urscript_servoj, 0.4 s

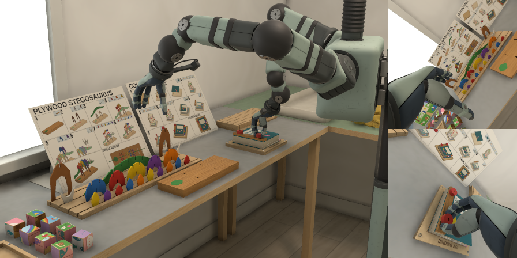R joints 118 13 8 130 34 43 37, 404 -284 71, -1 2 -100, 85 -53 -2, 19, tips 13 20 104, 20 52 105, 5 51 105, -8 36 47. L joints 148 61 37 92 50 -22 -79, 531 372 325, -1 1 -100, -91 41 1, 81, tips 13 10 103, 18 -89 104, 3 -89 105, -11 -90 102. Torso joints 748. Base. Camera -111 1612 694, 37 -88 -30, -92 -39 0
servoj([2.0671, 0.2338, 0.1443, 2.2701, 0.6010, 0.7482, 0.6410]) # right
rq_move(196) # right
set_thumb([0.013, 0.020, 0.104]) # right
set_index([0.020, 0.052, 0.105]) # right
set_middle([0.005, 0.051, 0.105]) # right
set_ring([-0.008, 0.036, 0.047]) # right
servoj([2.5787, 1.0636, 0.6436, 1.6114, 0.8719, -0.3825, -1.3757]) # left
rq_move(0) # left
set_thumb([0.013, 0.010, 0.103]) # left
set_index([0.018, -0.089, 0.104]) # left
set_middle([0.003, -0.089, 0.105]) # left
set_ring([-0.011, -0.090, 0.102]) # left
set_torso([0.748])
set_base([0.000, 0.000, 0.0000])

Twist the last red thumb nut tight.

servoj([2.0026, 0.0794, 0.3191, 2.0978, 0.9513, 0.1899, 1.4218]) # right
rq_move(242) # right
set_thumb([0.014, 0.033, 0.101]) # right
set_index([0.019, 0.046, 0.104]) # right
set_middle([0.005, 0.044, 0.102]) # right
set_base([0.000, 0.000, 0.0004])
